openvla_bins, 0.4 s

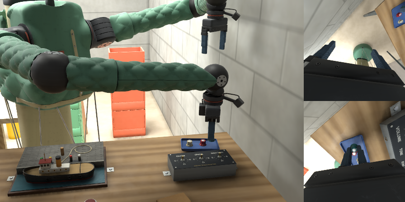R 204 119 1131, 1 94 35, -17 34 -92, 18. L 251 -215 1334, 1 94 35, -72 24 -65, 110. Camera 1349, -1 -94 -34

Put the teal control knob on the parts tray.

129 131 128 128 128 128 0 128 128 128 128 128 128 255
